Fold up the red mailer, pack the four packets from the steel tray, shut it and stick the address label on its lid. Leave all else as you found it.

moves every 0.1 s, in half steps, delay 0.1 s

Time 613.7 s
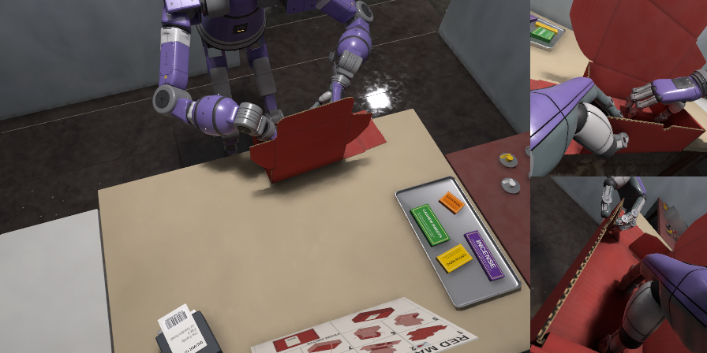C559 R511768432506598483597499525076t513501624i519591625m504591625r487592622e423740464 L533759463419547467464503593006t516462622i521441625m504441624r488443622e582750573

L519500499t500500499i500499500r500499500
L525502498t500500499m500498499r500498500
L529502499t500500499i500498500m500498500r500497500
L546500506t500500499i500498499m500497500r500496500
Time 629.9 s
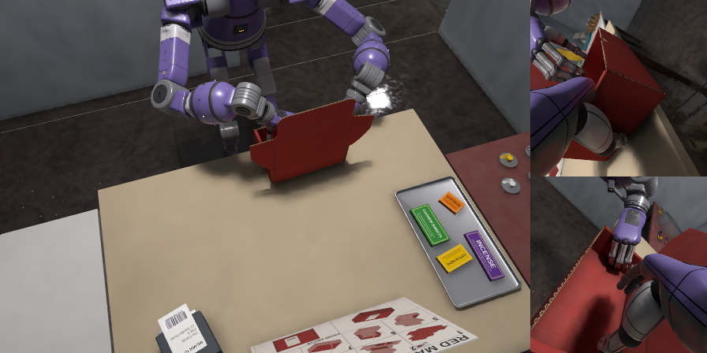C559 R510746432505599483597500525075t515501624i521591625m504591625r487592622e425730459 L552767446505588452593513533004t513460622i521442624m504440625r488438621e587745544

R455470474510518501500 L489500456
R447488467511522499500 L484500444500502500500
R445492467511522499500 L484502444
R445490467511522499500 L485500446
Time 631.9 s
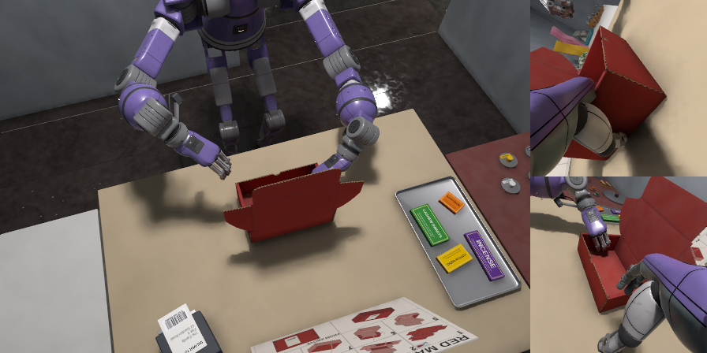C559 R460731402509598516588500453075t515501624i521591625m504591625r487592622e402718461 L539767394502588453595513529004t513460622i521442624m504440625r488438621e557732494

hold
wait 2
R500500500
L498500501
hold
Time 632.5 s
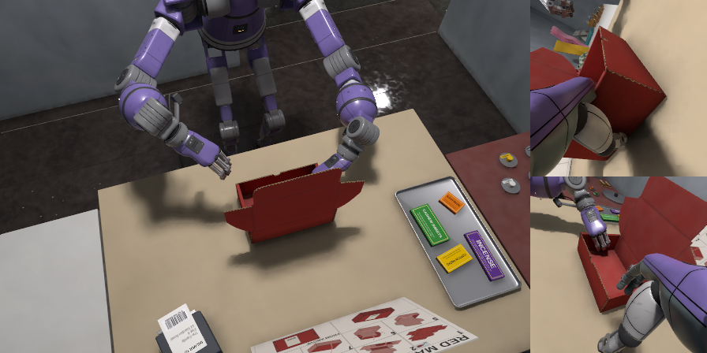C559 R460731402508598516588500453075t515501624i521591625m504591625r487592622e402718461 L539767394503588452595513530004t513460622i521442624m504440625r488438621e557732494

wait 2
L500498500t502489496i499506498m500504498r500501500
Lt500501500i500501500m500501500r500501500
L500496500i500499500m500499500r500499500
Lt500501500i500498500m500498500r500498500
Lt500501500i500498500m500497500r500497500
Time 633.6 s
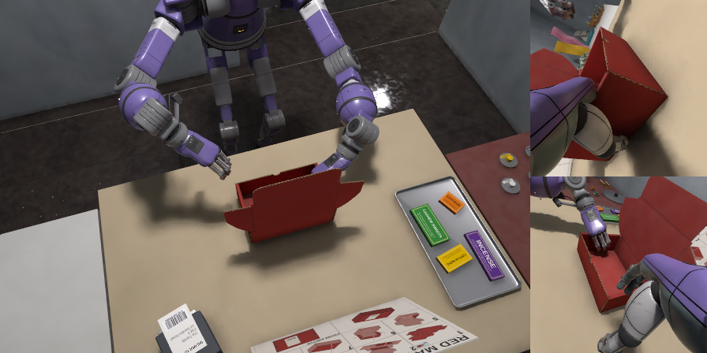C559 R460731402508598516588500453075t515501624i521591625m504591625r487592622e402718461 L539766394503588452595513529015t513466623i521437625m504435625r487433621e557732494

L499462520t501510501r500494500
R500500500 L497450526t501505500r500499500
L499450527t501502500
L500444523
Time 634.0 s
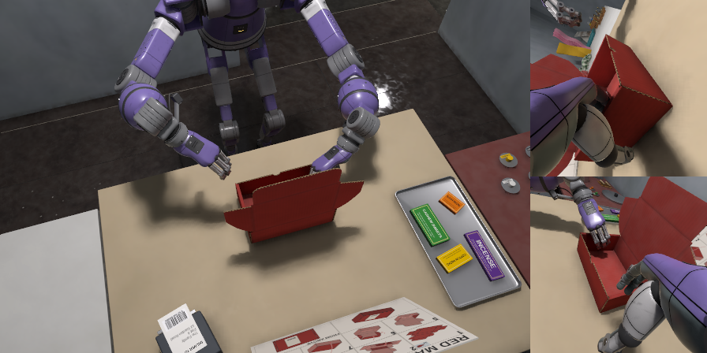C559 R460731402509598516588500453075t515501624i521591625m504591625r487592622e402718461 L538760398503588452595513530043t515482624i521424626m504423625r487422621e561733497

L499432520
L498416514
L499412510e515458491
L499440504
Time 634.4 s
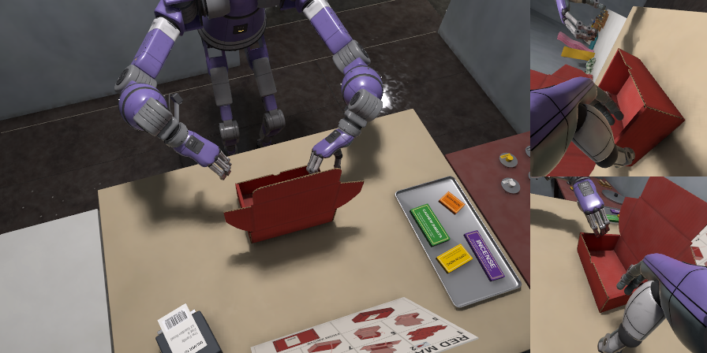C559 R460731402509598516588500453075t515501624i521591625m504591625r487592622e402718461 L538746402503588452595513530044t515483624i521424626m504423625r487423621e565730498

L499480502
hold
hold
R459498522496500501500 L533498532510494503500t500503500i500497500m500498500r500497500
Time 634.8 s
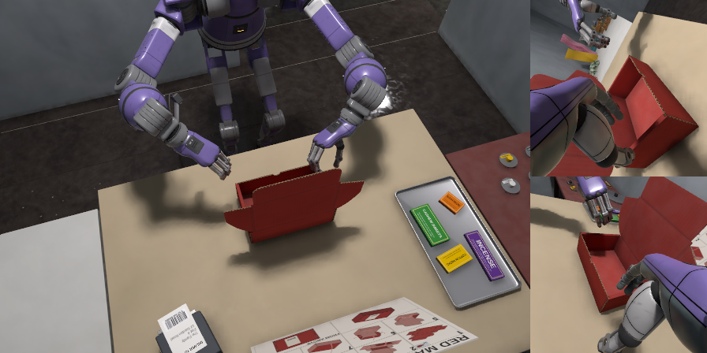C559 R460731402508598516588500453075t515501624i521591625m504591625r487592622e402718461 L538738403503588452595513529044t515483624i521424626m504423625r487423621e567726497

R417496546493500502500 L566494563517486505500t500508500i500492500m500492500r500492500
R395494559493500504500 L582492582521484506500t500513500i500487500m500487500r500487500
R393494560495500505500 L583494584523482506500t500511500
R393496559495500505500 L584496582526482505500
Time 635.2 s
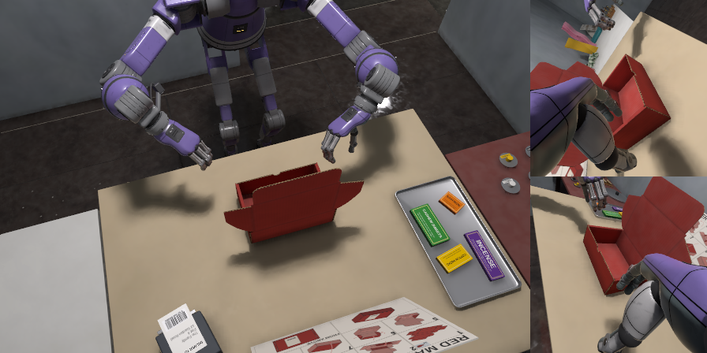C559 R444731411507599511588499453075t515502624i521591625m504591625r487593622e389720468 L551738416504593463591512539064t515492624i521413626m504413625r487412622e574727504

R395498559495500505500 L580494579526482505500
R395496559495500505500e413470586 L580492579523484506500
R395496559495500505500e414452599 L582494580523484506500
R400496556495500503500 L579496577524484504500
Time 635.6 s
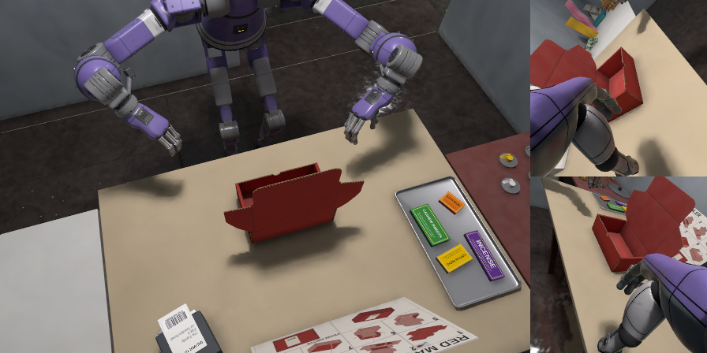C559 R422730422504600506588500452075t515502624i521591625m504591625r487593622e370717484 L568736433503598479585508552072t515497624i521410626m504410625r487409622e584726515

R406496551495500503500 L574496571524484504500
R410496551495498505500e454358612 L572496571521484506500e531480548
R407494552495500505500e477356610 L575496574521484506500e530476549
R425494542495502503500 L559496557518488503500
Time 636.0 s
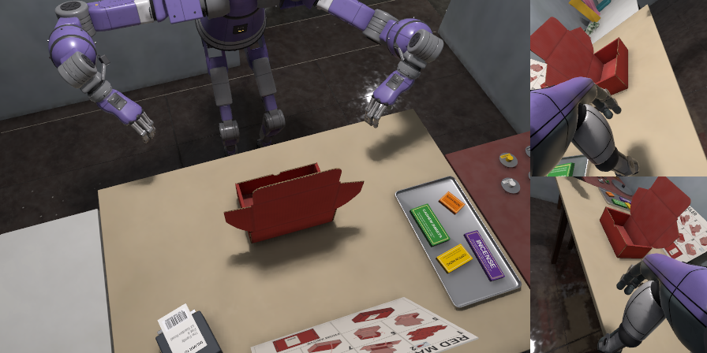C559 R402729433501600502588500453075t515502624i521591625m504591625r487593622e356696506 L583736449501600494578503563072t515497624i521410626m504410625r487409622e591723526

R459498522 L528500528
hold
L499502498
hold
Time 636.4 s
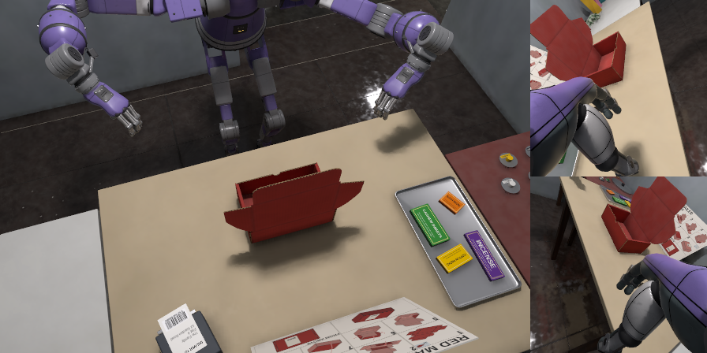C559 R395729437500600500588500452075t515502624i521591625m504591625r487593622e355684517 L588735455500600500576499566072t515497624i521410626m504410625r487409622e594721531

hold
hold
B503503498
B507507495
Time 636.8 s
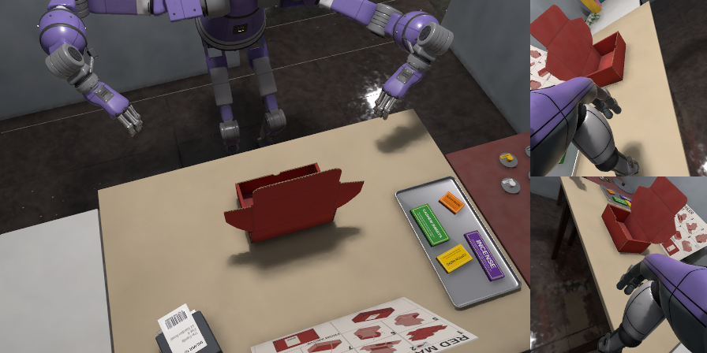C559 R395729437500600500588500452075t515502624i521591625m504591625r487593622e355684517 L588735455501600500576499565072t515497624i521410626m504410625r487409622e594721531

B511512490
B515517486
B519521483
B522525480
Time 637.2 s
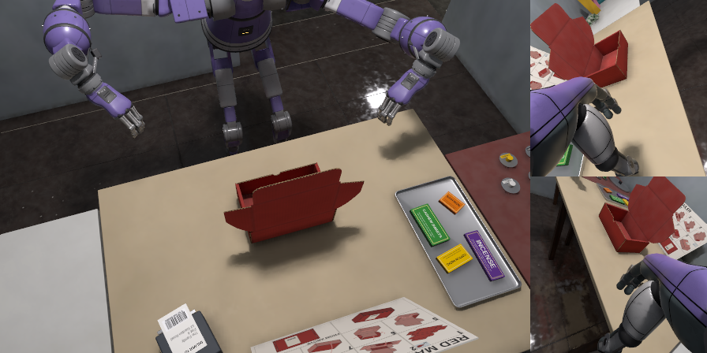C559 R397729436500600500586500449075t515502624i521591625m504591625r487593622e359684517 L591735448501600500578499563072t515497624i521410626m504410625r487409622e598721525

B525528477
B528531474
B531534472
B534536471
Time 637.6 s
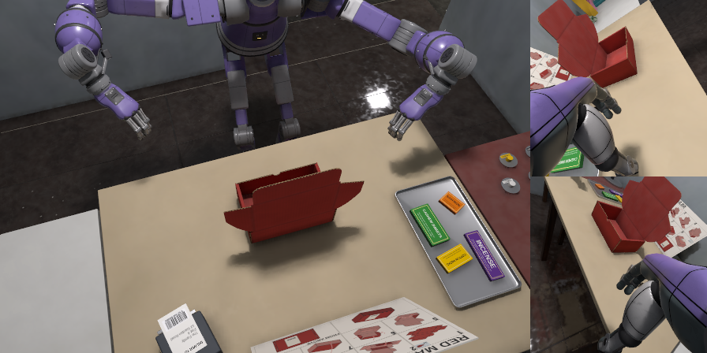C559 R403729434500600500583500444075t515502624i521591625m504591625r487593622e370684517 L597735433501600500582499558072t515497624i521410626m504410625r487409622e609721510

B535537470
B535538469
B535539468
B535538469
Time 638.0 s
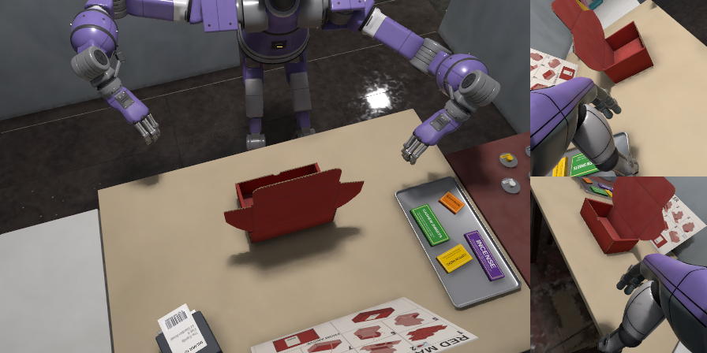C559 R410729430500600500577500437075t515502624i521591625m504591625r487593622e385684516 L604735412501600500587499550072t515497624i521410626m504410625r487409622e622721488

B535537469
B532535471
B531534472
B528531475
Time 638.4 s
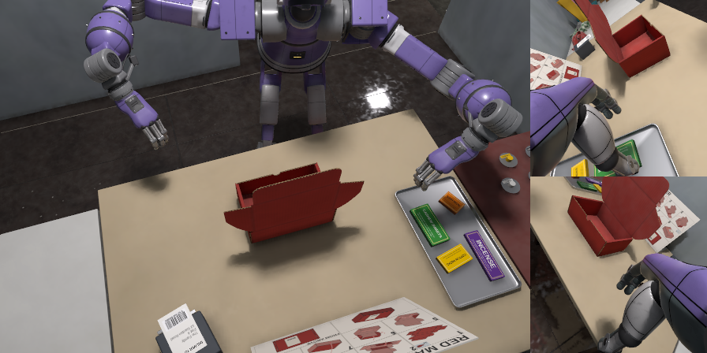C559 R417729426500600500571500430075t515502624i521591625m504591625r487593622e399684514 L608735391501600500591499542072t515497624i521410626m504410625r487409622e633721465

B525527478
R498500500 B522524480
B519521483
B515516487
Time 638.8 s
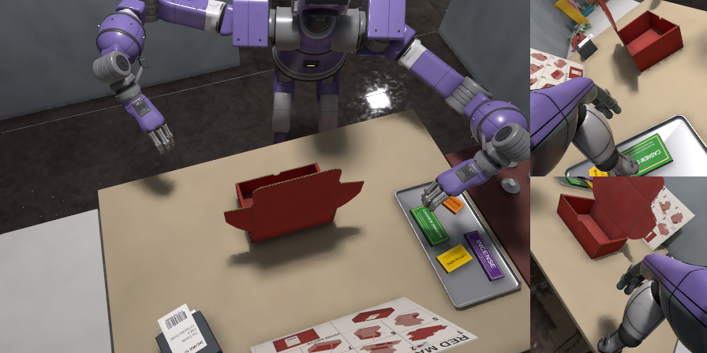C559 R422729423500600500567500426075t515502624i521591625m504591625r487593622e410684512 L610735375501600500593499536072t515497624i521410626m504410625r487409621e640721447

B510511491
B506506494
hold
hold
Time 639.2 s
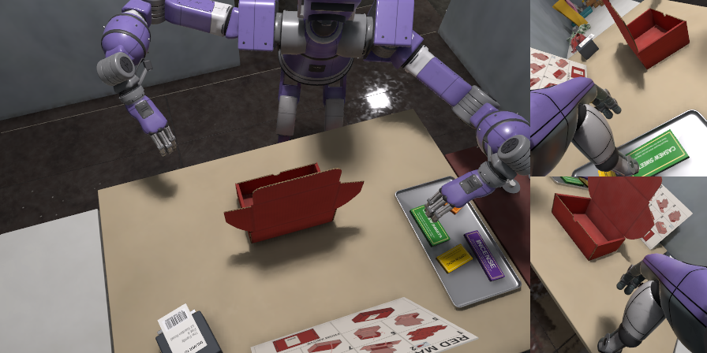C559 R424729421500600500565500424075t515502624i521591625m504591625r487593622e415684510 L611735369501600500594499534072t515497624i521410626m504410625r487409622e643721438

hold
hold
hold
L506544503
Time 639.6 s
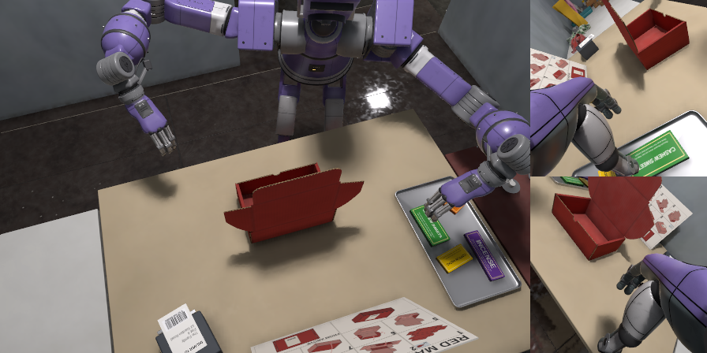C559 R423729422500600500565500424075t515502624i521591625m504591625r487593622e415684510 L611735370501600500594499534072t515497624i521410626m504410625r487409622e643721438

L511586507500498500500t500498500i500501500m500502500r500502500
L511608509t500494500m500501500
L509600505498498502500t500498500m500502500
L504582504i500501500
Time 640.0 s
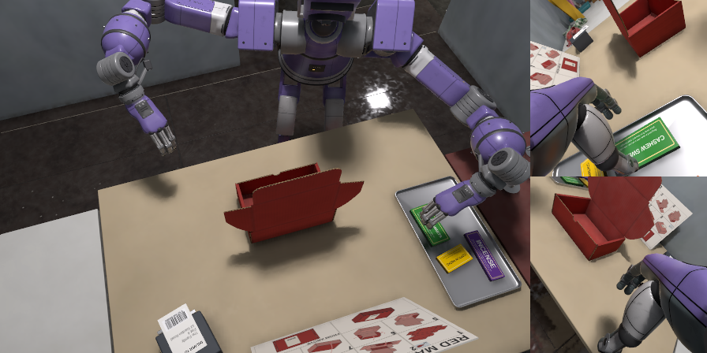C559 R423729422500600500565500424075t515502624i521591625m504591625r487593622e415684510 L612752371501600500594499535067t515493624i521411626m504411625r487411621e645726443

L502570502t500502500
L500558500
L500548500
L500528500
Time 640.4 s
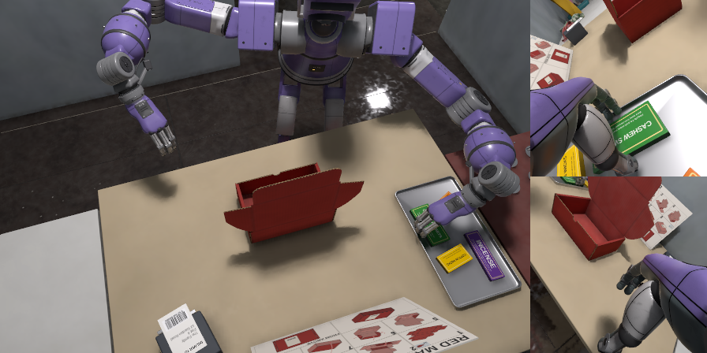C559 R423729422500600500565500424075t515502624i521591625m504591625r487593622e415684510 L613766371500600500594501535068t515494624i521412626m504412625r487411622e645732447

hold
Lm500498500
Lt500496500i500502499m500502500r500503500
Lt500494500i500504499m500505500r500505500
Li500505500r500505500
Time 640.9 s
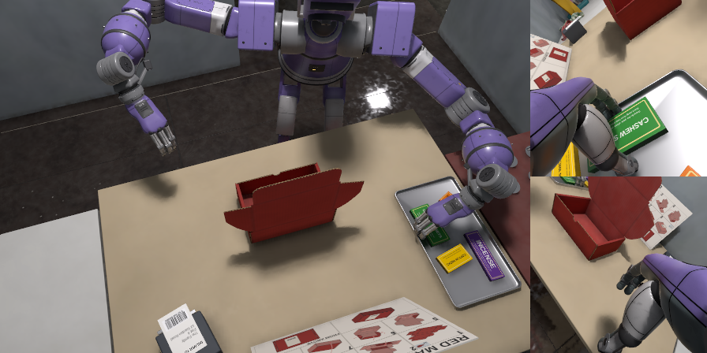C559 R423729422500600500565500424075t515502624i521591625m504591625r487593622e415684510 L613768371500600499593501536066t515495624i521413625m504414625r487413621e645733448

Lt500494500i500506500m500505500r500505500
Lt500494500i500506500m500505500r500505500
Lt500494500m500505500r500505500
Li500505500m500504500r500505500
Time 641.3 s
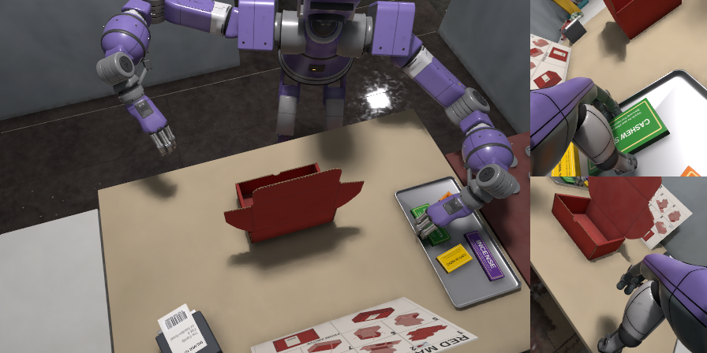C559 R423729422500600500565500424075t515502624i521591625m504591625r487593622e415684510 L613768371500600499593500536057t515491624i521419625m504419625r487419622e645733448

Lt500499500i500505500m500501500r500505500
Li500501500m500499500r500499500
Lt500492500i500502500m500501500r500501500
Lt501484500i500505500m500503500
Lt501479498i499509499m500505499r500503500
hold
Li500510499m500506499
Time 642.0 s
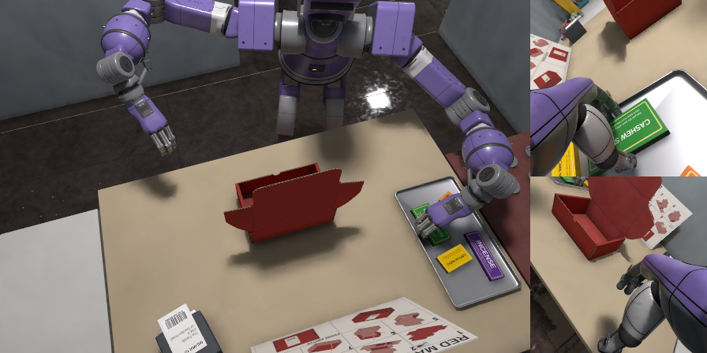C559 R423729422500600500565500424075t515502624i521591625m504591625r487593622e415684510 L613767371500600499593500536054t515490624i521421625m504421625r487421622e645733448

Lt501481498r500504499
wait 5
L500502500
L500488500
L500468500
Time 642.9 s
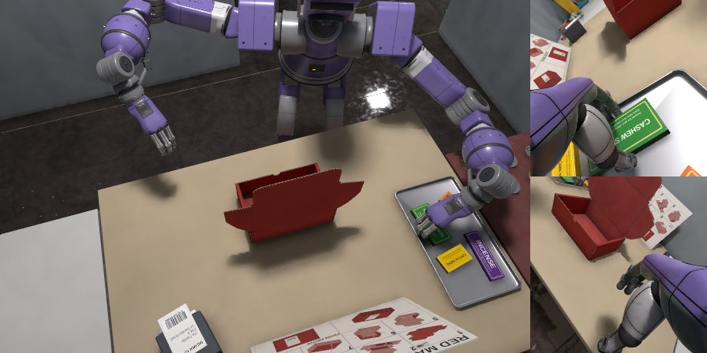C559 R423729422500600500565500424075t515502624i521591625m504591625r487593622e415684510 L613767371500600500593500535053t515489624i521421625m504421625r487422621e645733448

L500446500
L500436500
L500426500t499481498r501503500
L500426500
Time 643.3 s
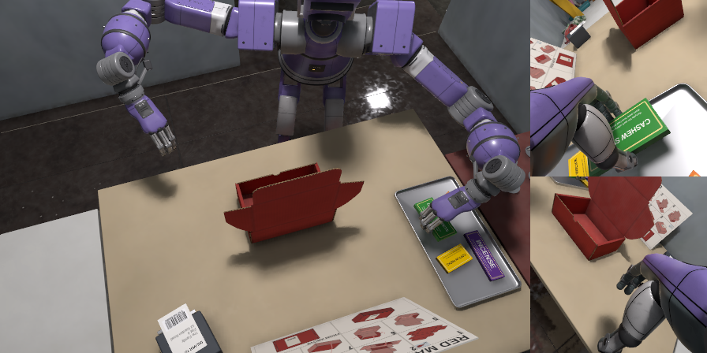C559 R423729422500600500565500424075t515502624i521591625m504591625r487593622e415684510 L613757371500600500593500535053t516489624i521422625m504421625r487422621e645730446

L500450500
L500482500
L500498500
hold
hold
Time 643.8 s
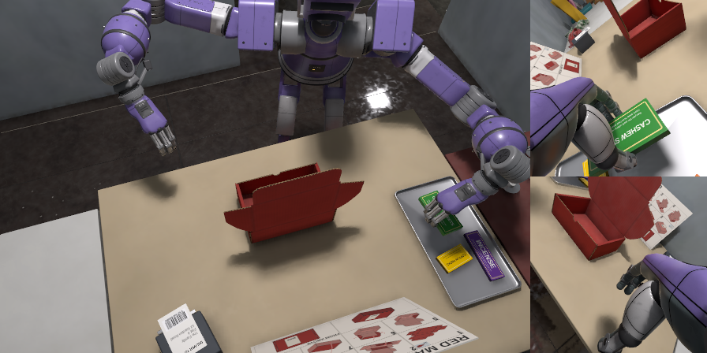C559 R423729422500600500565500424075t515502624i521591625m504591625r487593622e415684510 L613748371500600500593500535053t515489624i521422625m504421625r488421622e645727444

hold
L498500500
hold
L498498502
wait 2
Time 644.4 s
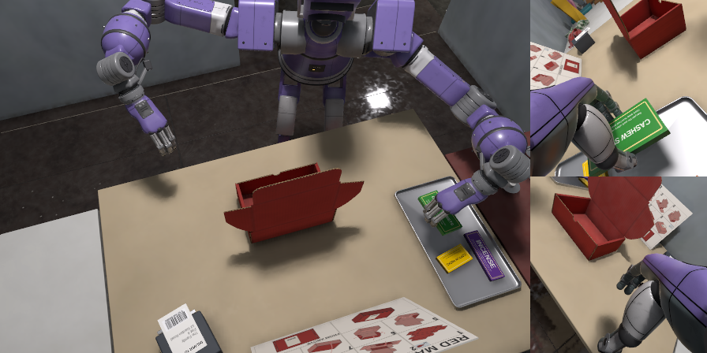C559 R423729422500600500565500424075t515502624i521591625m504591625r487593622e415684510 L613748371500600500594500535053t515489624i521422625m504421625r488421622e645727444

hold
L460482524500484500500e518496522
L421464548500468500500
L400454565500460500500
L400452565500460500500
